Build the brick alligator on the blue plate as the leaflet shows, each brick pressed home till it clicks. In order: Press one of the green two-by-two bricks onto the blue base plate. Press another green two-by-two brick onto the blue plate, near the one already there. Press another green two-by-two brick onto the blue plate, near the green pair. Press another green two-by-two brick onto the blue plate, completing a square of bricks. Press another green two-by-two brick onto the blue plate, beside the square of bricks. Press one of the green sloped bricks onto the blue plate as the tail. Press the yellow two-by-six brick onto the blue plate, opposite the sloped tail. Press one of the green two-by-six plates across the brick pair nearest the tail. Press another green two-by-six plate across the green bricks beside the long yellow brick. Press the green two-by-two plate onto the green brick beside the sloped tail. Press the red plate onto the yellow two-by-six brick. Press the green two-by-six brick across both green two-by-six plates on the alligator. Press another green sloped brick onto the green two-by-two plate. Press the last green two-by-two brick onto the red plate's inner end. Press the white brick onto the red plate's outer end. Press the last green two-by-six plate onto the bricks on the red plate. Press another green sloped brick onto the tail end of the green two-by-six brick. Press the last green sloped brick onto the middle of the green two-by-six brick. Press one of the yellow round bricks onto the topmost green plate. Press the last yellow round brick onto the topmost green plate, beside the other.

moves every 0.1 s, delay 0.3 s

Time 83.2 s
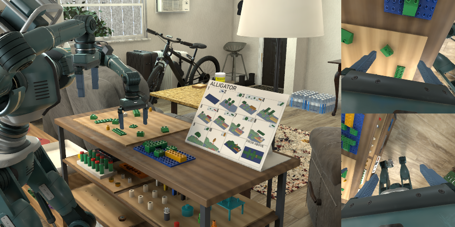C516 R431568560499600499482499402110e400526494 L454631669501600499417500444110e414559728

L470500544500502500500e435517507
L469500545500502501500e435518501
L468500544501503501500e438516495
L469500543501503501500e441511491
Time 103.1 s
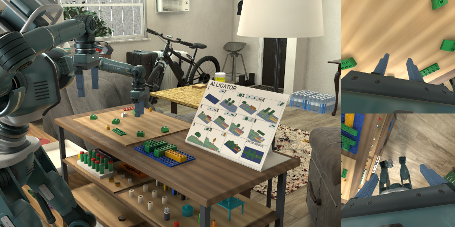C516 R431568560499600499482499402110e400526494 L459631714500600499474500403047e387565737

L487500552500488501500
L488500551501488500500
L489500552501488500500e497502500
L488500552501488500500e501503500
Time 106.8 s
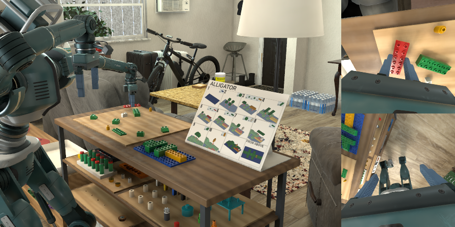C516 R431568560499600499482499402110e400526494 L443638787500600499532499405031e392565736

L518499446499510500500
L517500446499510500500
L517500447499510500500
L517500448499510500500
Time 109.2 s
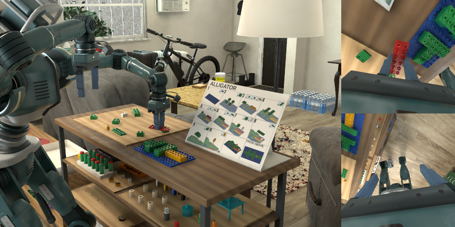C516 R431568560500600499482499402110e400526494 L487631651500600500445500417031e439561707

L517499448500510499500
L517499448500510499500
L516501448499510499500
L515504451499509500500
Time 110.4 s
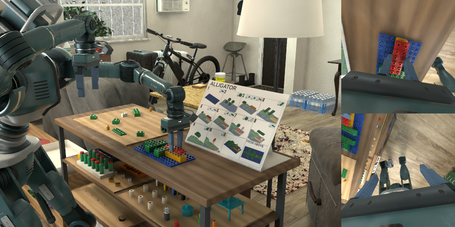C516 R431568560500600499482499402110e400526494 L502635603500600500422500438031e455567660

L501504500500501500500
L501505500
L501504500
L500504500
L499505501
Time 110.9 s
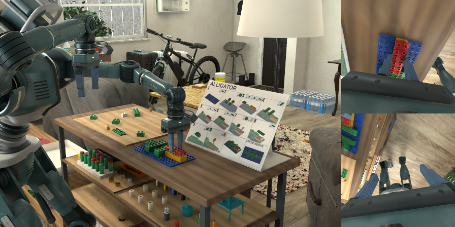C516 R431568560500600499482499402110e400526494 L502636603500600500421500438031e454568660

L499505501
L499504501
hold
hold
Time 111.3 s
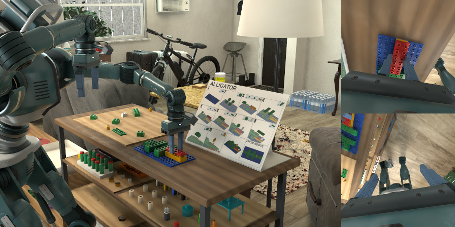C516 R431568560500600499482499402110e400526494 L502638603500600500421500438031e454569660

L499501500
L499500499500499500500
L500500500
L501500501
L501501500
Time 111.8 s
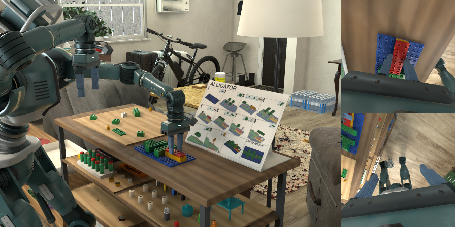C516 R431568560500600499482499402110e400526494 L502639603500600500421500438031e454569660

hold
L500505499
L500508499
L500512499
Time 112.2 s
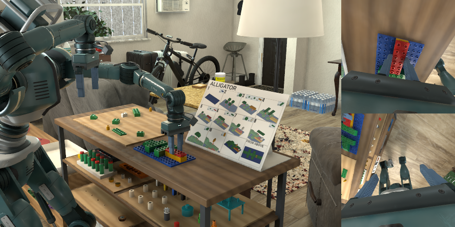C516 R431568560500600499482499402110e400526494 L502639603500600500422500437031e454569660

L500515500
L500518500
L500521500
L500521500
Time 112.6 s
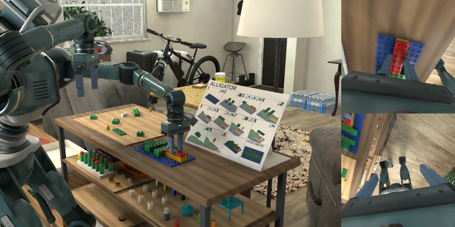C516 R430568561500600499482499402110e400526494 L502639603501600500422501437031e454570659

L499518500
L499510500
L499505500
L499503500
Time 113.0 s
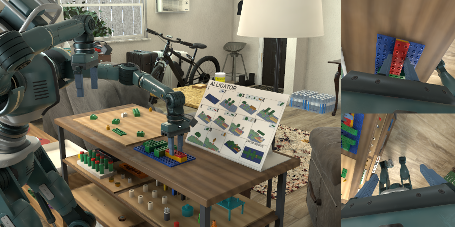C516 R430568561500600499482499402110e400526494 L502640603501600500422501437031e454570659

hold
hold
hold
L499502500500501501505
L499500500500501501510
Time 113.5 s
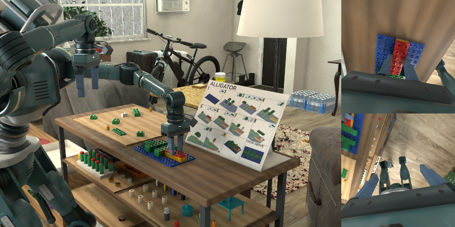C516 R431568560500600499482499402110e400526494 L502640603501600500422501437031e454570660

L499500500500500501509
L500498500
L500492500
L499486502500501500500
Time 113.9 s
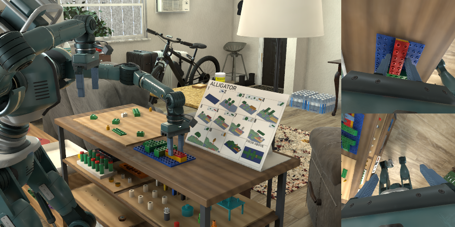C516 R431568560500600499482499402110e400526494 L502640603500600500422500438040e454570660

L495482516500502500500
L490482533500503500507e499484538
L486487546500503500500
L484495551500504500500
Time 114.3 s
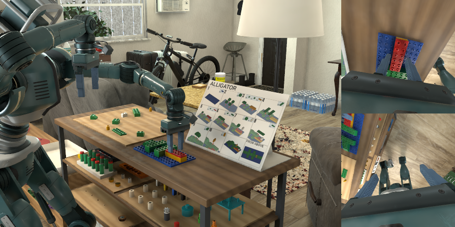C516 R431568560500600499482499402110e400526494 L502636604500600500421500438040e454568661

L483499555500505501500
L483500555500505501500
L482500554500504501500
L482500554501504501500
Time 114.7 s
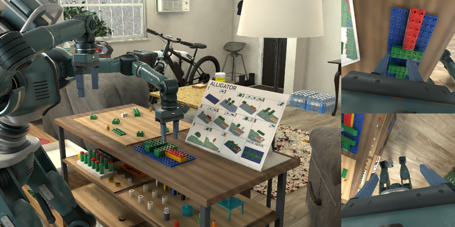C516 R431568560499600499482499402110e400526494 L495631627501600500418500443047e450563687

L483500554501505500500
L483500554500505500500
L483500554500504501500
L483500553500504501500
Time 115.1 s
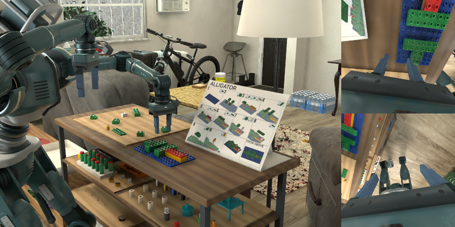C516 R431568560499600499482499402110e400526494 L488631647500600500414500448047e442562702

L483499553500504500500
L482499554500505500500
L482500554500505501500
L483500554501504501500
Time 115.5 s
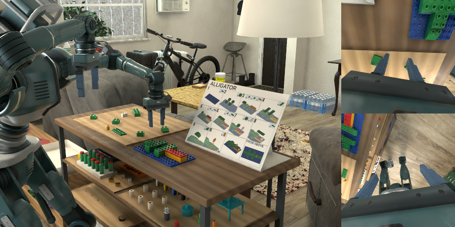C516 R431568560499600499482499402110e400526494 L481631670500600500411500454047e427562719

L483500554501504500500
L483500552500504500500
L482500554500504500500
L482500554500505500500
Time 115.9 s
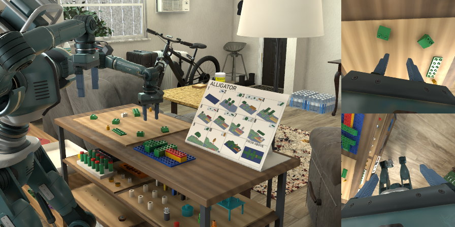C516 R431568560499600499482499402110e400526494 L472631697500600500408500461047e406563732

L483500553500505500500
L483500553500504501500
Re500500500 L483500554501504501500e477504504
L483500553501505500500
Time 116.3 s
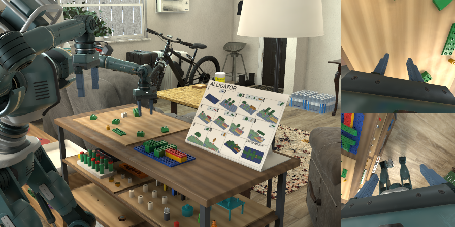C516 R431568560499600499482499402110e400526494 L466631717501600499406500467047e395563735

L483500552500505500500
L482501553500504500500
L484503550500504500500
L485507545501504500500
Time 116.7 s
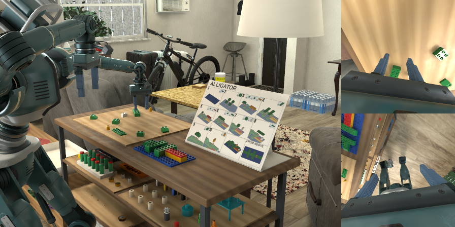C516 R431568560500600499482499402110e400526494 L458631740500600500404500473047e385564737

L490511530501503500500
L495511516
L499507506
hold
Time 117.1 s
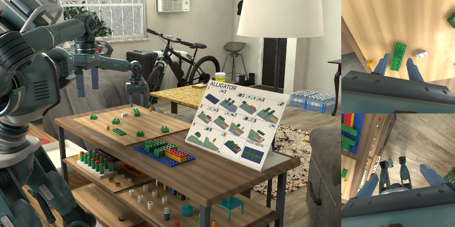C516 R431568560500600499482499402110e400526494 L451634762500600500402500479047e381564737

hold
L500500500
L500501500
L500507500
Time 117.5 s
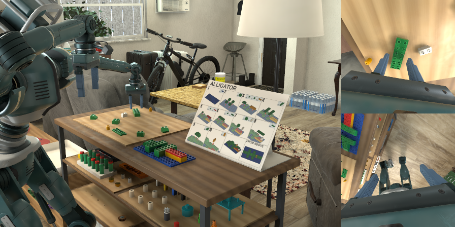C516 R431568560500600499482499402110e400526494 L451636763500600500402500479047e382564737

L500513499
L500515499
L500513500500500500491
L500509500
L500505500
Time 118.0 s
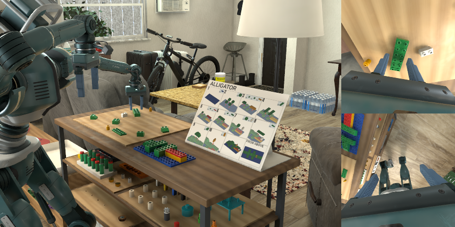C516 R431568560500600499482499402110e400526494 L451639763500600500402500479047e383564737

hold
hold
L500500500500500500462
hold
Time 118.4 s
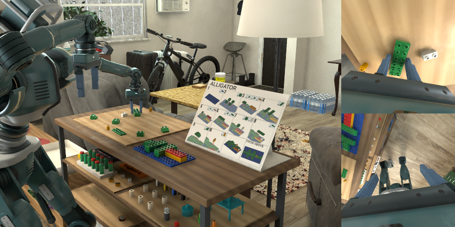C516 R431568560500600499482499402110e400526494 L451643763500600500402500479038e384564737

hold
hold
L500499500
L500493500
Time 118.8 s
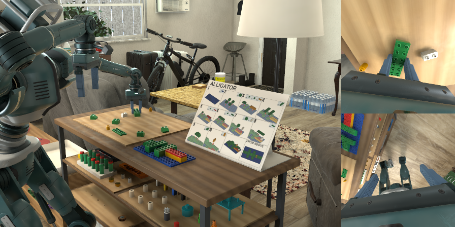C516 R431568560500600499482499402110e400526494 L451643763500600500402500479031e384564737

L500486499
L502477491
L505472480500498500500e491502500
L509478467500497500500e494503500
L513489455500496500500e500502500
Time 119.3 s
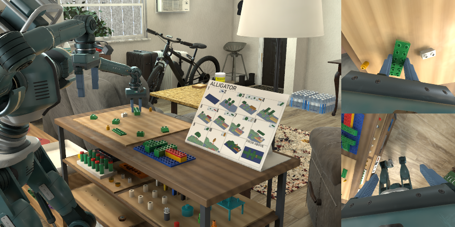C516 R431568560499600499482499402110e400526494 L451640763500600500402500479030e383563737

L514497448500495501500
L513499447500495501500
L513499448499495500500
L514499448499495500500
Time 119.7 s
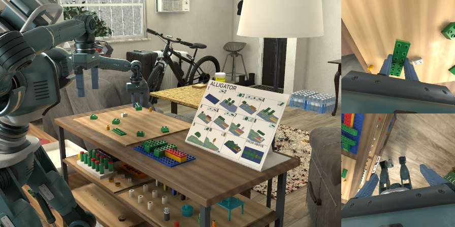C516 R431568560499600499482499402110e400526494 L455631746500600501403500474030e382564737

L514499447499495500500
L514499447500495500500
L514499447500495500500
L514499448500495500500
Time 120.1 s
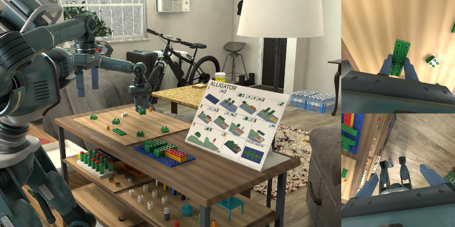C516 R431568560500600499482499402110e400526494 L460630727500600500405500468030e386563737

L514499448499495499500
L513499449499495499500
Re500500500 L513499448500495500500e537495485
L514499448500495500500
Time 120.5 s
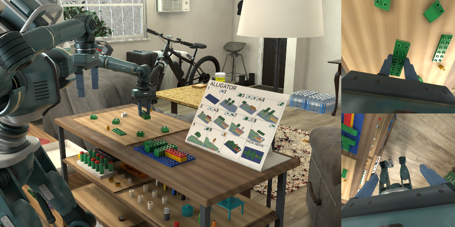C516 R431568560500600499482499402110e400526494 L466630704500600500408500461030e399563734

L515498448500495500500
L513500447500495500500
L513500448500495500500
L514499448499495500500
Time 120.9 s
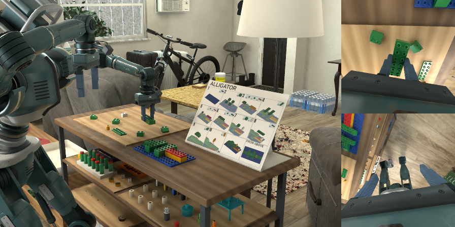C516 R431568560500600499482499402110e400526494 L472629681500600500411500454030e414561728

L514499448499495500500e534498466
L514499448500496499500e532498464
L514499448500496499500e530499461
L513500448500495500500e527501459
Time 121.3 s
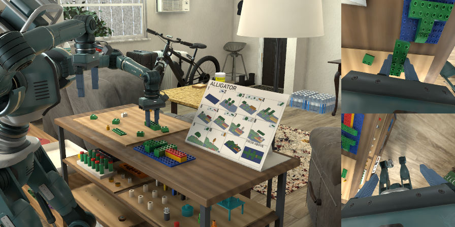C516 R431568560500600499482499402110e400526494 L478629658499600500415500447030e431561716

L512503451500495500500e523501459
L511507457500496499500
L508510471499497499500
L504511485
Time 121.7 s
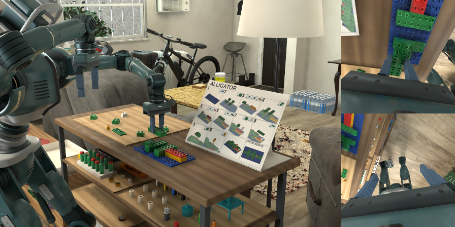C516 R431568560500600499482499402110e400526494 L484629636499600500419500442030e444561699

L502507496
L500503499
hold
hold
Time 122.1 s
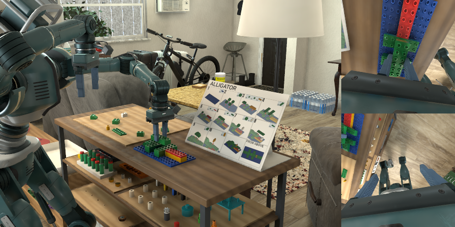C516 R431568560500600499482499402110e400526494 L487633622500600500422500438030e450563686

L500503501
L500506501500499500500
L500506501
L500504500
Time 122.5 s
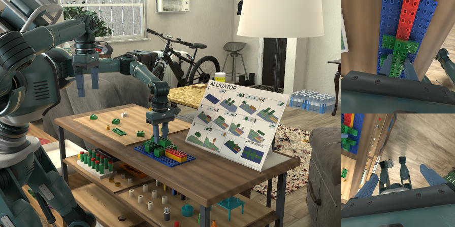C516 R431568560500600499482499402110e400526494 L487634622500600500422500438030e450564686

hold
L500501500
hold
hold
